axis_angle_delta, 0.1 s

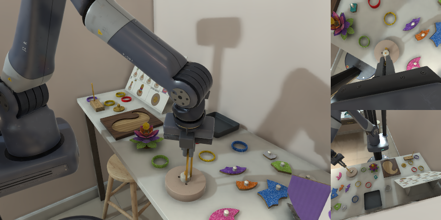R 413 -316 939, 22 26 -94, 74 -67 -1, 5. Base. Camera 127 -690 1286, 45 78 -44, 86 -50 0

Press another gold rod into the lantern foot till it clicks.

position: 0.0 0.1 0.0; gripper: 0.0
base: 0.0 0.0 0.0
